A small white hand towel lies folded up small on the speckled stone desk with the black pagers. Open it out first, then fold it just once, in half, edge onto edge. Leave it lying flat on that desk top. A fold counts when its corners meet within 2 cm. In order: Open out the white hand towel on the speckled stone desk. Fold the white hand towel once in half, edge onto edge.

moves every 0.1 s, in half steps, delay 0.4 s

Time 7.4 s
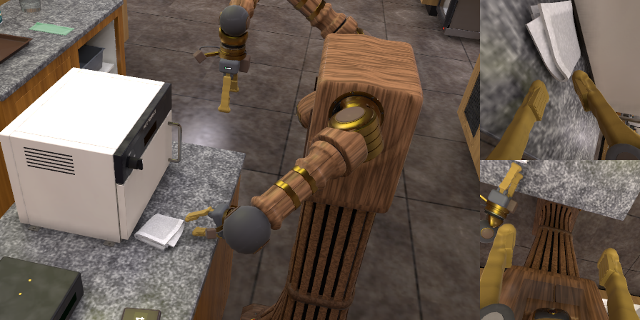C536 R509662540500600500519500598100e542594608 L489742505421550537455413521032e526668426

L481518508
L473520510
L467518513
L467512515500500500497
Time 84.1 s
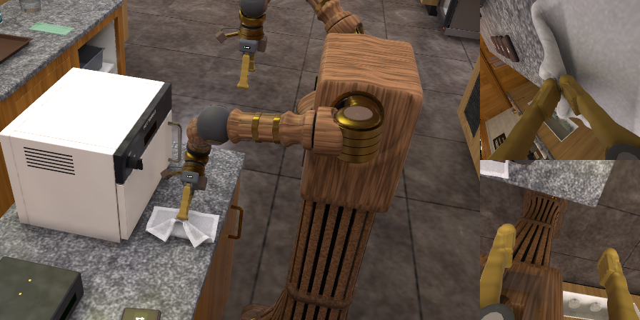C536 R521662574500600500519500598100e558596640 L482742509486561422505579561002e508654499

L510512527
L507506515504502500500
L506502505
hold
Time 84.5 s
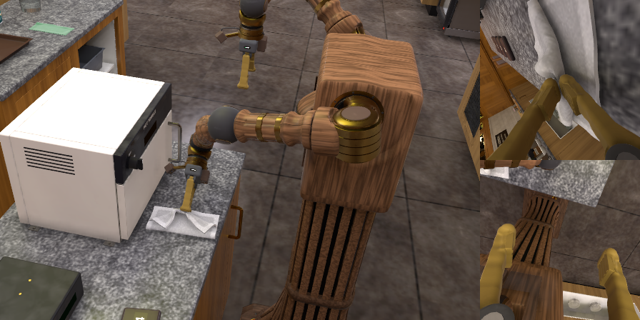C536 R521662574500600500519500598100e558596640 L483745522486559420504581559002e514661511

hold
hold
hold
hold
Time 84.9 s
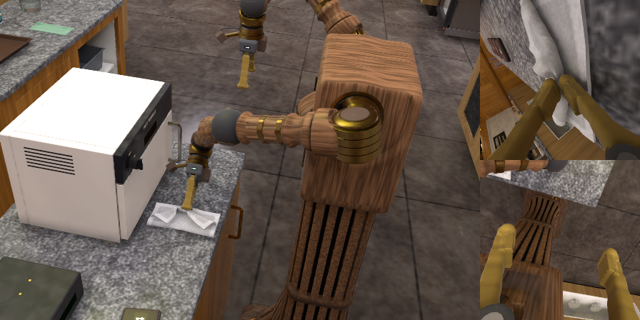C536 R521662574500600500519500598100e558596640 L484746525485560421505580560002e516664513

L506496496
L504496496
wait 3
L508496497500500500505
hold
L508494497500500500512
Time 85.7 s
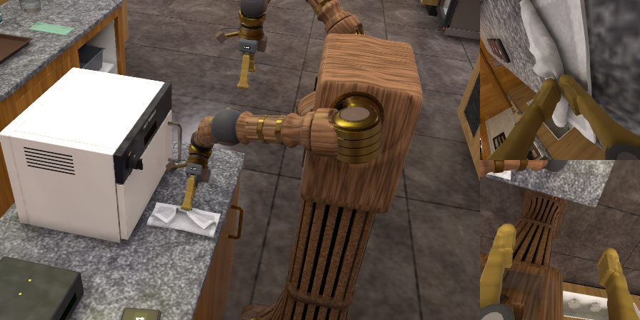C536 R521662574500600500519500598100e558596640 L483746525485560422505580560002e516664513

L506494498
L506492500500500500506
L507490509504500500500
L510486521510500499500
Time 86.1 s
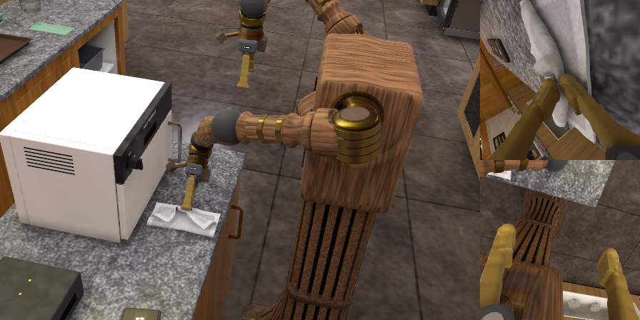C536 R521662574500600500519500598100e558596640 L484746525485560422505580560007e516664513

L511480533520500496500
L513472537530500494506
L512464529543502490500
L515456515557502487504e448434410
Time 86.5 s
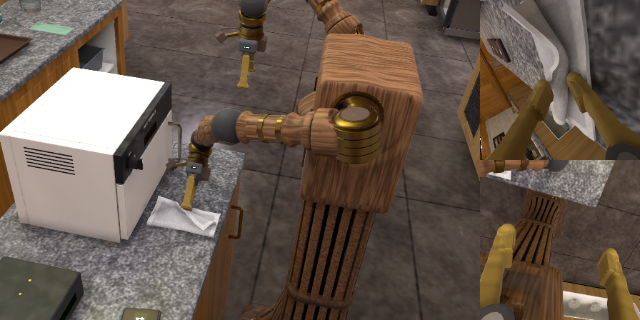C536 R521662574500600500519500598100e558596640 L484746526485560422505580560020e516664513

L516450497567504484500e443428368
L517448483575504484500e450432334
L515454467577506482500e465450316
L512462457575506484500e483468315
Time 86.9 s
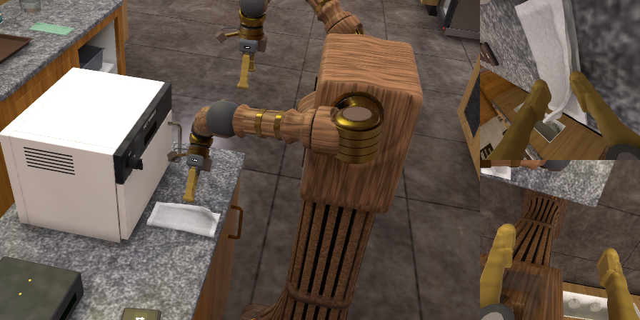C536 R521662574500600500519500598100e558596640 L485742532487573433508568573029e513657511

L510472457563506487500e499490338
L507476465547504490500e508502375
L506486477530502494500
hold
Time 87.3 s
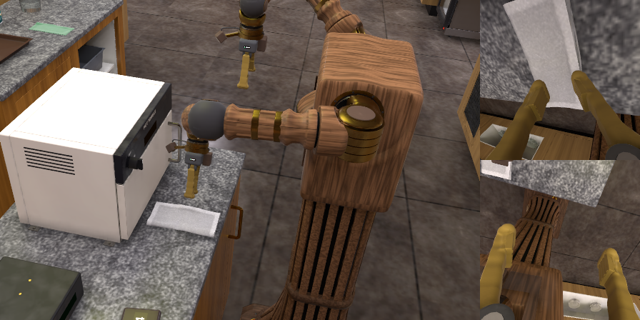C536 R521662574500600500519500598100e558596640 L487735529493594467515534593030e504644487

hold
hold
hold
hold
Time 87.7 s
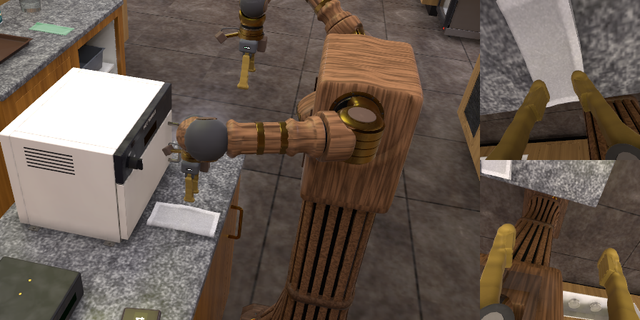C536 R521662573500600500519500598100e558596640 L487732524498600492519508598030e504641463

hold
hold
L506500500
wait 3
L513488489500500500511
L522476478502500500535
L537458461504500500500
